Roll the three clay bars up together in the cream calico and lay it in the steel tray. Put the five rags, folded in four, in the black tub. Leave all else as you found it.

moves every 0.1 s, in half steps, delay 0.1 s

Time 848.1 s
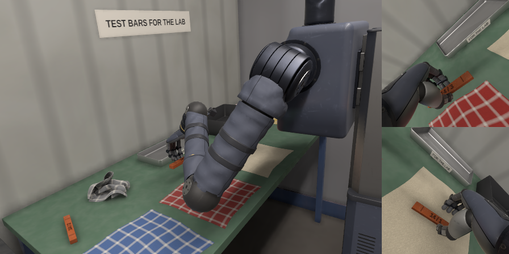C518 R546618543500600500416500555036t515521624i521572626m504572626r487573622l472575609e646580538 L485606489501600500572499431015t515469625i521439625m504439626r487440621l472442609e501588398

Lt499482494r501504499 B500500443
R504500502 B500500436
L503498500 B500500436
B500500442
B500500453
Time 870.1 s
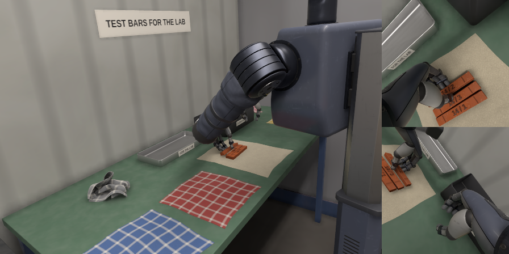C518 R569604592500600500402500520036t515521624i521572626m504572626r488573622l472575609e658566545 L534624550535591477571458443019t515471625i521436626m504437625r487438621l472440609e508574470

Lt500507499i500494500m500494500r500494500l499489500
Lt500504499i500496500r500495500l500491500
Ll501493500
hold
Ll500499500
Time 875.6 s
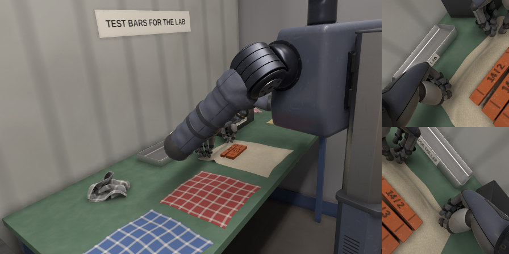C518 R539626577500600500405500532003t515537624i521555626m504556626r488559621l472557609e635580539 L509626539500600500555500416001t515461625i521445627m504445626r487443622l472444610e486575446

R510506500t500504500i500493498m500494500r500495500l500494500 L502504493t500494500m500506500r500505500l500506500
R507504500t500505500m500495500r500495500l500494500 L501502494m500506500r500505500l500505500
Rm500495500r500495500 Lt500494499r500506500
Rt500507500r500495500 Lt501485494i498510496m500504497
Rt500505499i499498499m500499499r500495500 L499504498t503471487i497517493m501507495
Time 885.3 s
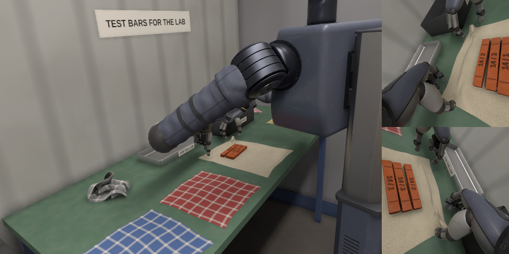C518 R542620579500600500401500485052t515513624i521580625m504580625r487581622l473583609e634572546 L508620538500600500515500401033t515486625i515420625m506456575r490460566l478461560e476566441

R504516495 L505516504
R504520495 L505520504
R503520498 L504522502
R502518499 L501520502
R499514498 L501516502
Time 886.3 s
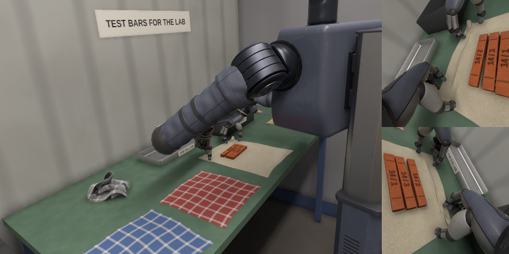C518 R542626578499600500401499485052t515513624i521580625m504580625r487581622l473583609e634574545 L510627539500600500514500401033t515487625i515420625m506456575r490460566l478461560e478568442

Ri500495500m500495500r500495500 Li500505500
Rt500506500i500495500m500495500r500495500l500495500 Li500505500
Rt500505500i500495500m500495500r500495500l500495500 Lt501495500i500505500
Ri500495500m500495500r500495500l500494500 Lt501495500i500505500
Rt501504500i500495500m500495500r500495500l500495500 Li500505500
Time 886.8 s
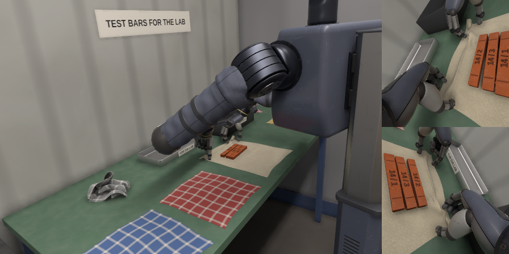C518 R542626578500600500401500485041t514518624i521574626m504574625r487574622l473575609e633574545 L510626539500600500514500401027t514483625i515425625m506457575r490460566l478461560e478568442

Rt501505500i500494500m500495500r500495500l500495500 Lt500495500i500505500
Ri500494500m500495500r500495500l500495500 Lt500495500i500506500
Rt500505500i500493500m500495500r500495500l500495500 Lt500495500i500506500
Rt500505500i500493499m500495500r500495500l500495500 L499508498t500494500i500506500
Rt500505500i500492499m500495500r500494500l500495500 Lt500494500i500507500
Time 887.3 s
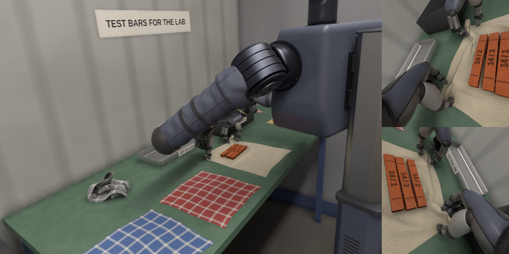C518 R542626578499600500401499485029t515523624i522569626m504566625r487566622l472567609e633574545 L510626539500600500514500401019t515477625i515430626m506457575r490460566l478461560e478568442

R504508502t500505500i499492499m500495500r500494500l500495500 Lt500494499i500508499
Rt500505500m500495500r500494500l500495500 Lt500494499i500509499
Rt500506500i499498499m500495500r500494500l500495500 Li501509499
Rt500506500m500495500r500494500l500495500 Lt500497500i500503499
Rt500506500m500495500r500494500l500495500 Lt500497500
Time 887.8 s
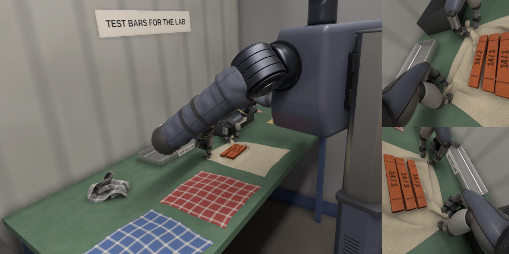C518 R542626577499600500401499485017t515530625i521565626m504558625r487556622l472559609e633574544 L510626539500600501514501401007t515469624i515437626m506457575r490460566l478461560e478568442

Rt500505500m500495500r500494500l500495500
Rt500506500m500495500r500494500l501495500 Lt500497500
Rt500506500m500494500l501495500 Lt500496500
Rt500506499m500494499l500496500
Rt500506499m500495499l500497500 Lt500496500
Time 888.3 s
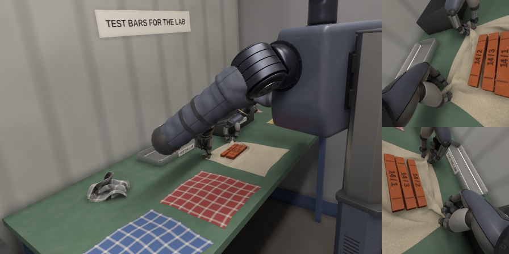C518 R542626577499600500401499485005t515538625i521564625m504551626r487548622l473551609e634574545 L510627539500600501514501401004t515465624i515437625m506456575r490460566l478461560e478568442

Rt500506500m500499499 Lt500496500
Lt500496500
Rt500506499 Lt500496500
Rt500508497i500497499m501496498r500504500l500504500 Lt500495500
Rt502520491i500490497m501492497 Lt500495500
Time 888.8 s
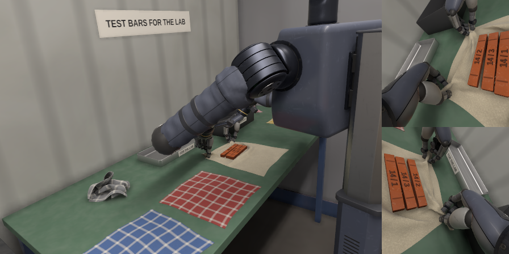C518 R542626578499600500401499485000t516542625i521564625m504551626r487547622l472549609e634574545 L510626539500600500514500401000t515461625i515437625m506456575r490460566l478461560e478568442

Rt503532483i499484495m501489495 Lt500494499
Rt503534480i499484494m501488494 Lt500494499
hold
Lt500497500i500499500
Rt502532481 Lt501495498i501506499m500500499
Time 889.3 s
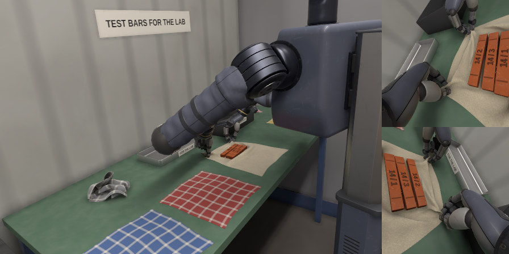C518 R542626578499600500401499485000t518546624i520560624m505551626r487551622l472553609e634574545 L510627539500600500514500401000t515455624i515438625m506456575r490460566l478461560e478568442

Lt502482491i503519493m500500497r500500497l501500498
Lt505471483i506530486
Lt505468481i507531484m500500497r500500497l501500497
Li506531484m500500497r500500497l501500497
Lm500500497r500500497
Lm500500497r500500497l500500498
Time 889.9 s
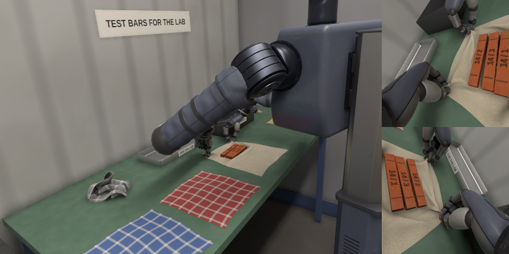C518 R542626578499600500401499485000t518546624i520560624m505551626r487551622l472553609e634574545 L510627539500600500514500401000t515454624i516440624m506456570r490460562l479461556e478568442

Lm500500497r500500497l500500498
Lm500500497l500500498
Lm500500497r500499497l500499498
Lm500500497
Lm500500497l500499499
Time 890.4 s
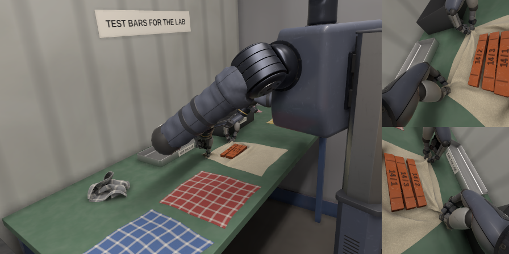C518 R542626578499600500401499485000t518546624i520560624m505551626r487551622l472553609e634574545 L509627539500600500515501401000t515454624i516440624m506456565r490460558l479460553e478568442

Lm500499498r499499499l500499499
hold
Lr500499499l500499499
Lr500498499
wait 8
R502504499 L500502497
R503502500 L500498497500500500500
R503498500498500501500 L502494499503500500500
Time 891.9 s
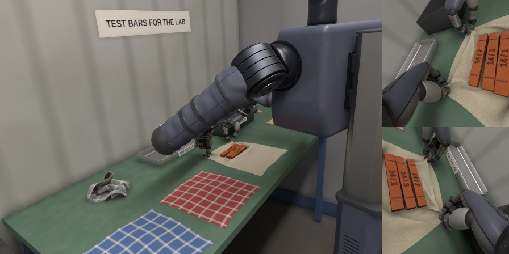C518 R542626578499600500401499485000t518546624i520560624m506551626r487551622l472553609e634574545 L510627539500600500514500401000t515454624i516440624m506455563r490457556l478458551e478568442

R503492500500500503500 L502490499
R502488499501500504500 L503488498503500500500
R503488498499500506500 L503486498506500501500
R506486498498502507500 L505486494507498502500
R508482497499502508500 L507484490508498501500
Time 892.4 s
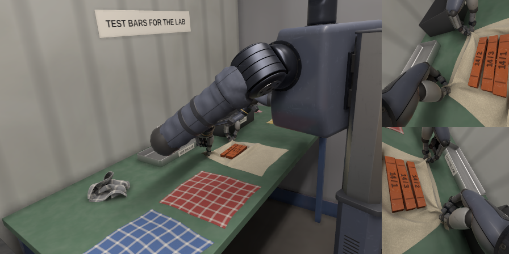C518 R543624577496600499401496485000t518546624i520560624m506551626r487551622l472553609e636574544 L510624538499600503514504401000t515454624i516440624m506455563r490457556l478458551e477568441

R511480494500504513500 L512482489511496502500
R513482490498506514500 L513480488514494502500
R512484493497506512500 L513482488514494502500
R510486493498504511500 L510486490511496502500
L505494494506498501500
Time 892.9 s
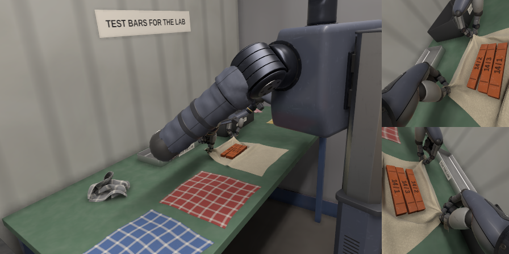C518 R545619576486599498402486489000t518546623i520560624m506551626r487551622l472553609e643575542 L513619536497599514519515403000t515454624i516440624m506455563r490457556l478458551e477571435

R502498499
hold
hold
hold
hold
hold
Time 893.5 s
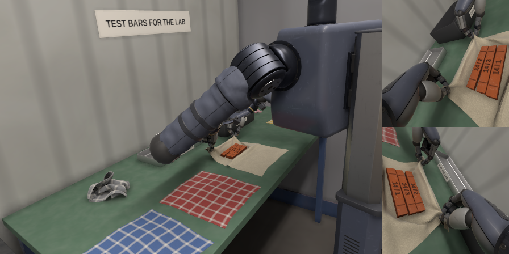C518 R546618575483599498402483490000t518546623i520560624m506551626r487551622l472553609e645576542 L513618535497599517519517403000t515454624i516441624m506455563r490457556l478458551e477572434

hold
hold
hold
hold
hold
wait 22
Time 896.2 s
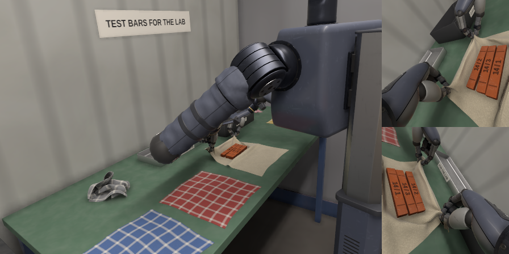C518 R546618575483599498402483490000t518546623i520560624m506551626r487551622l472553609e645576542 L513618535497599517519517403000t515454624i517441624m506455563r490457556l478458551e478572434

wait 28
R505496494505504504500 L509496496500498507500
R512492486512506506500e537498490 L518492491501494514500
R520490480518508507500 L528490487502492519500
R523488478519508508500 L529488486503492520500
R522492476517508510500 L530490483504492519500
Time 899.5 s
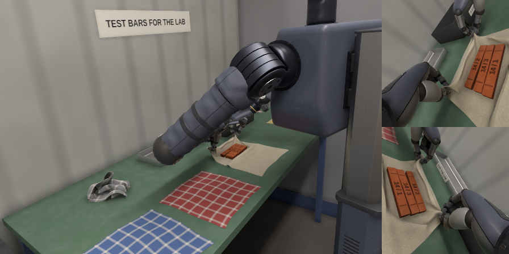C518 R548617573480598507402480493000t518546623i520560624m506551626r487551622l472553609e652576540 L516617533488598517521519404000t515454624i517441624m506455563r490457556l478458551e480574435

R520494477514508509500 L527494482503492518500e519516516
R520500477512506509500 L528500484506492515500e520516513
R522504479510506510500 L526504485508494514500
R521508482508506514500 L527508482510496513500
R521510482508504514500 L526510481511496512500
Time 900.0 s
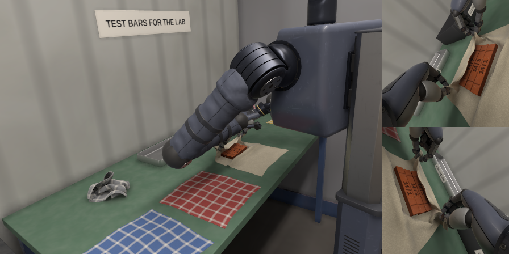C518 R553616568472594521404472496000t518546623i520560624m506551626r487551622l472553609e664577533 L523616529471594521524528407000t515454624i517441624m506455563r490457556l478458551e486579438

R521512482507502512500 L524512482510496510500
R518512484506502511500 L521514484508496507500
R515514486503502508500 L518516487505498506500
R513514488502502506500 L516516488505500506500
R512516489504500505500 L514516489504500505500
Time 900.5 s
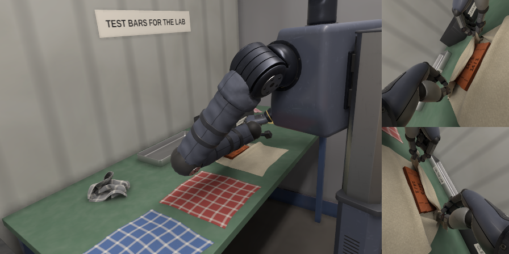C518 R558619563463589527407462497000t518546623i520560624m506551626r487551622l472553609e672577526 L529619525463589527524537410000t515454624i517441624m506455563r490457556l478458551e491584436

R512516489504500505500 L513516490502500503500
R510514490502500503500 L511514492502500503500
R507512492501500502500 L508510494
L505506496501500502500
R502502499
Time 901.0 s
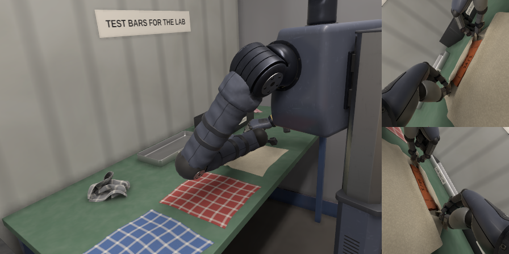C518 R560623561460587530409459496000t518546623i520561624m506551626r487551622l472553609e675577523 L532623523460587530523541412000t515454624i517441624m506455563r490457556l478458551e494586435

hold
hold
hold
R503500498 L503500498
R508500494 L508500494
R511500492 L511500492
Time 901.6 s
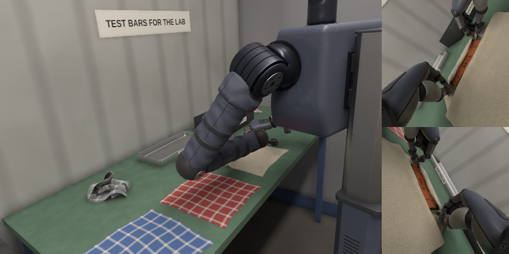C518 R561623561460587530409459496000t518546623i520561624m506551626r487551622l472553609e676577523 L533623522460587530523541412000t515454624i517441624m506455563r490457556l478458551e494587435

R511500492 L513500490
R511500492 L511500492
R510502493 L510500493e500498503
hold
hold
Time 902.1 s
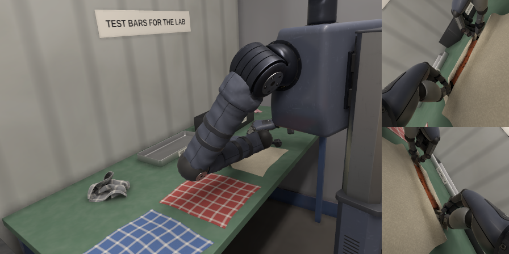C518 R564623559460587530409459496000t518546623i520561624m506551626r487551622l472553609e678575521 L535623520460586530523541412000t515454624i517441624m506455563r490457556l478458551e496588435

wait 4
Rt501526485i500487495m499490494r500502500l500502500 Lt504473485i504526487m500500501r500500501l500500501
Rt499507495i500496498m499502498r500508500l499509501 Lt502493495i502512496m500502504r500502504l500500503
Rt497485501i501505501m499510499r500515500l500512500 Lt500514500i499496500m500500506r500503508l501502507
Rt497477502i500506501m500517501r501512500l500512500 Lt500520501i498490501m500501509r500501505l501502504
Rt497476502i500508501m500516500r500509500l500510499 Lt499521501i497487502r500500503l500501502
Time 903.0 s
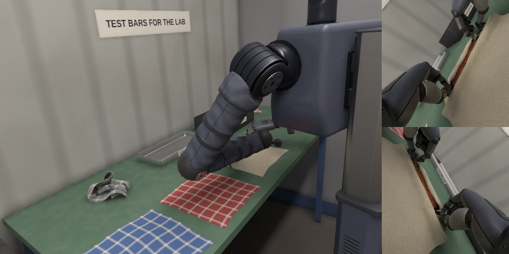C518 R564623559460587530409459496000t518546622i521562624m504554624r487559622l472561610e678575521 L535623520460587530523541412000t516458623i517443624m506456567r490459560l478459554e496587435

Rt499489501i500504501m500509501l500506500 Lt499511501i498493501m500501504r500500502l500500502
Ri500501500m500503500 Lt500502500i500498500m500500502r500501503
Rt500501500l501501500 Lr500500502
Rm500499500 Lr500500502l500500501
Lr500500501
R500498500
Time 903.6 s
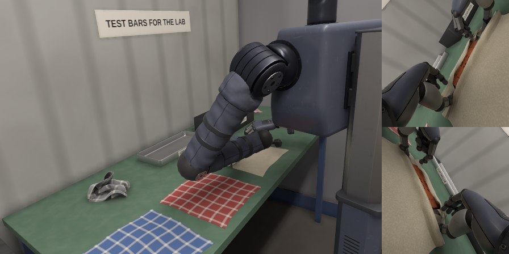C518 R564623559460587530409459496028t515525624i521568625m504569625r487568622l473571609e678575521 L535623520460587530523541412016t515475624i515431625m507457574r490460566l478460559e496587435

Ll501501501
hold
L500498500
R500498500
Rt500499500i500501500m500501500r500502500l500501500 L499498498t500502500i500499500
R503494500499500498500t500490500i500510500m500510500r500510500l500510500 L500494497499500498500t500510500i500490500
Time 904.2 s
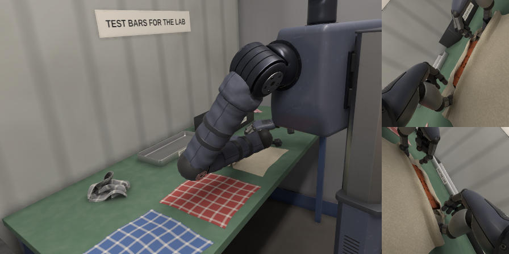C518 R564623559460587530409459496028t515525624i521568625m504568625r487568622l473571609e679575521 L535623520460587530523541412016t515475624i515431625m507457574r490460566l479461560e496587435

R506488501499498496500t500489500i500511500m500511500r500511500 L501488494496502495500t500511500
R510480503496496491500l500508500 L500480490492504493500
R514472505493496488500 L500472487490504490500
R515470504491494484500 L502470486488504487500
R514472499490494483500 L504472485486506485500
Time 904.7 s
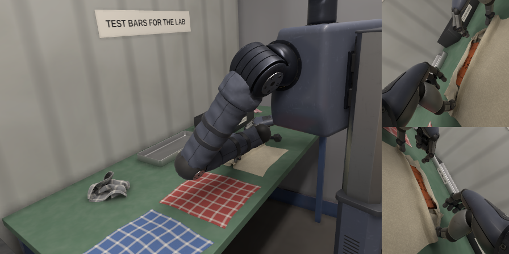C518 R566619559465590526407465496050t515515624i521579625m504579625r487579622l473582609e680572525 L536619518465590526523535409031t515485624i515421625m507457574r490460566l479461560e493586434

R515476494488496481500 L507474482485506484500
R517480490487500480500 L511478482485506484500
R521480484487502480500 L517482480484508482500
R524482479484502479500 L522484476483510480500e486488501
R526484478483504478500 L524484475482510479500e487488502
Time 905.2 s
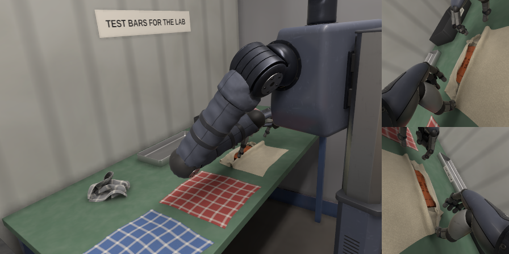C518 R571613557481597515402481497050t515514624i521579625m504579625r487580622l473582609e680566530 L539613513480597515521519404032t515486624i515421625m507457574r490460566l479461560e490584433

R526488478482506479500 L523486478482510479500e491494502
R523488480484506482500 L520490480486508481500e494498499
R518490484489504486500 L517492482489506486500e494496499
R510494490493502490500 L512494489491504492500e498498501
R505498496 L505496496e501500502
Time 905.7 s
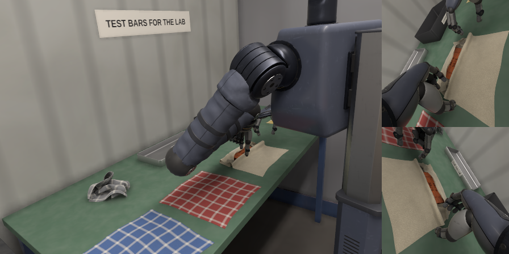C518 R578610551498600502400498502050t515514624i521579625m504579625r487580622l473582609e681562533 L546610506498600502515502401032t515486624i515421625m507457574r490460566l479461560e487582433

Le501500502
hold
hold
hold
R505504494500492500500t500506500i500495500m500495500r500495500l500496500 L506504495500506500500t500494500i500505500
R510508487500482500500 L513508490500512500500
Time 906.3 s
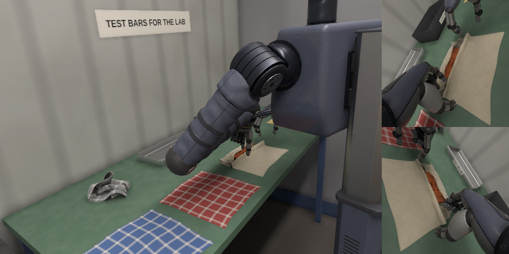C518 R579609550500600500400500503050t515514624i521579625m504579625r487580622l473582609e680562534 L546609506500600500514500401032t515486624i515421625m507457574r490460566l479461560e488582434

R517510482498476501500i500495500m500495500r500495500l500496500 L516510485500518500500
R520510480498472501500t500507499i500497499l500497500 L521510482500522500500t500492499i500507499m500500499r500500499l500500499
R522512476500468500500t500501500i500499500 L524512479500524500500t500499500i500501500m499500500r499500500
R522512476500466500500t500506499i500496499m500498499 L526514481500526500500t500494499i500507499m500500499r500500499
R524512475500464500500t500498501i500500501m500500499 L526514481499526498500t500503501i500498501m500500501r500500501
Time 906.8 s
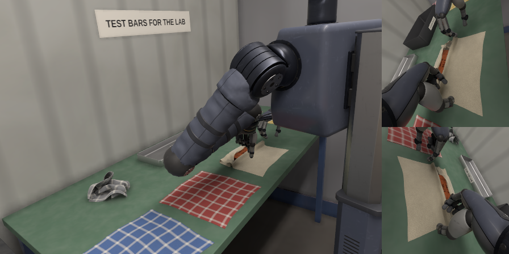C518 R583612545500600500402500480036t515523624i521573625m504573625r487574622l472576609e683558534 L551612502499600500497500400019t515477624i515429625m506457574r490460566l479461559e486581431

R524514475500464500500m500501500 L526514481500526497500l500500501
R523516478500466500500m500501501 L524516479502526499500
R522516479500468500500 L523518480500524500500t500501500
R518516481500472500500 L520516483500520500500
R515516484499476498500 L516516488500518500500r500500499
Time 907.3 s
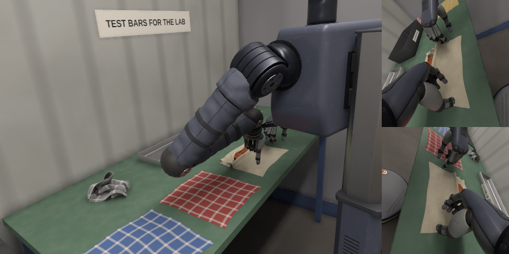C518 R590616539499600500414500449038t515521625i521573626m504574625r487574622l472576609e684557534 L558616497500600500473500404023t515480625i516427626m506457575r490460567l478461560e485580429

R510518487499484498500 L513518490499514498500e494494502
R507518492500490500500 L508520494499508498500
R504520495500494500500 L503520498
R502522499 L502522499
R500524500 L499522498
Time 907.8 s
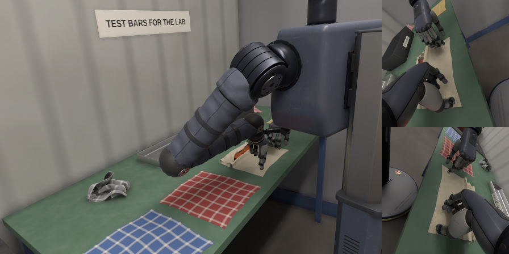C518 R592621536500600500422500438038t515521625i521573626m504573626r487574622l472576609e684558533 L561621495500600500463500407022t515479625i516427626m506457575r490460566l478461560e484580428

R500522500 L499522498
R500518500 L498518501
R500514500 L500514500
R500510500 L500510500
R500506500 L500508500
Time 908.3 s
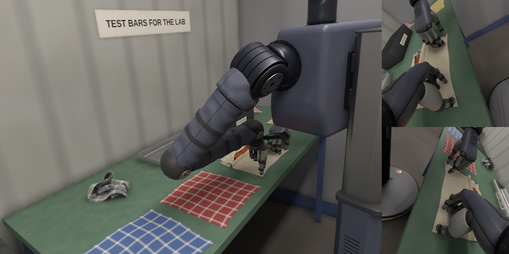C518 R592626536500600500422500438038t515521625i521573626m504573625r487574622l472576609e683561532 L561626495500600500463500407022t515479625i515427626m506457575r490460566l478461560e485581426

R500508500
Li499499500
Rt500506500i500494500m500495500r500494500l500496500 Lt500495500i500505500
R500508500
Rt500506500i500494500m500495500r500494500l500496500 Lt500494500i500506500
Rt500506500i500493500m500495500r500494499l500495500 Lt500495500i500507500
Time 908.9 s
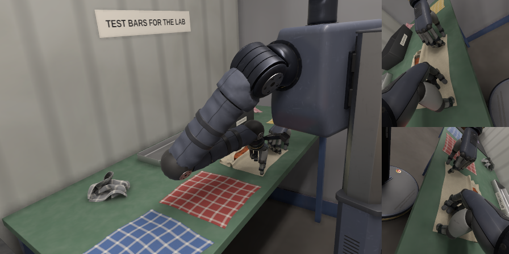C518 R592626536500600500422500438032t515523625i521570626m504569625r487569622l472573609e682561532 L561626495500600500463500407019t515477625i515428626m506457575r490460566l478461560e485581426

R501508502t500506500i500492500m500495500r500494500l500495500 L499508498498500501500t500495500i500507500
Rt500506500i500491499m500495500r500494500l500495500 Lt500495500i500509499
Rt500505500i500497499m500495500r500495500l500494500 Lt500495500i501510499
Rt500506500m500495500r500494500l500494500 Lt500495500i501511499
Rt500506500i500499499m500494500r500494500l500494500 Lt500495500i501508499
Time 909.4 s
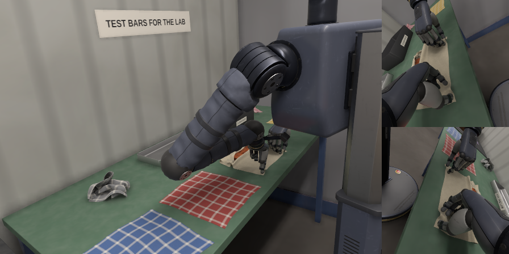C518 R592626536499600500422499438018t515531625i521566626m504562626r487560622l472565610e682561532 L561626495501600501463501407010t515470625i514432626m506457575r490460566l478461560e485581426

Rt500506499m500494499r500494500l500494500 Lt500495500i501505499
Rt500506499m500494499r500494500l500494500 Lt500495500
Rt500506500m500495500r500494500l501494500 Lt500495500
Rm500496500r500494500l501494500 Lt500495500
Rt500504500i500499500m500495500l500494500 Lt500495500
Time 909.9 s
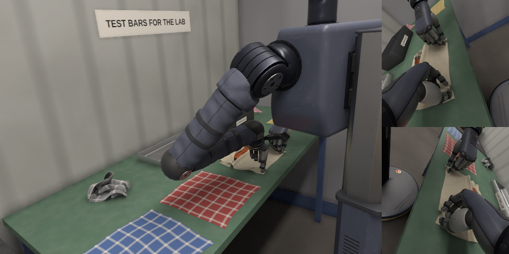C518 R592626536500600500422500438006t515539624i521567626m504553625r487551622l472555610e682561532 L561626495501600501463501407002t515462625i515433627m506457575r490460566l478461560e485581426

Rt500506500m500495500 Lt500494500
Rm500495500 Lt500495500
Rt501508497i500495499m500497498r500505500l501504499 Lt500495500
Rt502524491i499486497m501491496r500502500l501501499 Lt501489495i503518495m500500498r500500499l500499499
Rt504536482i499480494m502488494 Lt503474488i506533488m500500497r500500497l501500497
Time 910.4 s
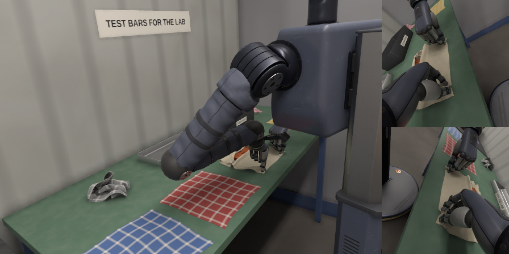C518 R592626536500600500422500438000t515542626i521565625m503550626r487548622l472550609e682561532 L561626495501600501463501407000t515455625i515434627m506456575r490460566l478461560e485581426

Rt503535481i499481493m502487494 Lt504466480i507540480m500500497l501500497
Rm500487494 L497508500t504466481i508538480m500500497r500500497l501499497
R502508499 Lm500500497r500500497l501499497
R497506500t502533481i500480492r500499500 L500508503m500500497r500500497
R496506498m502493496 L499508506t504465481m500500497r500500497l500500498
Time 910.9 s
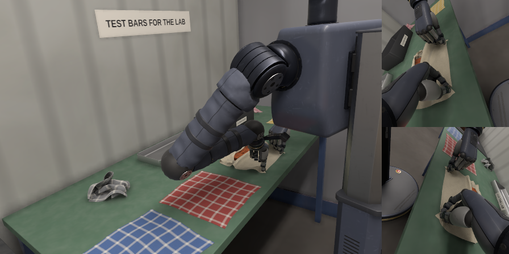C518 R592626536499600500422500438000t518550624i520562625m503544624r487549622l473551609e682561532 L561626495500600501463501407000t516453624i515439626m506456570r490460562l479460556e485581427

R495506496 L500508507m500500497r500499497l500500498
R496506495t502531482 L500508507m500500497l500500498
R495506496 L500508507i508537480m500500497r500499498l500499498
R495506496 L502508509t504465480m500500497
R495506496 L502508509m500500497r499499499l500499499
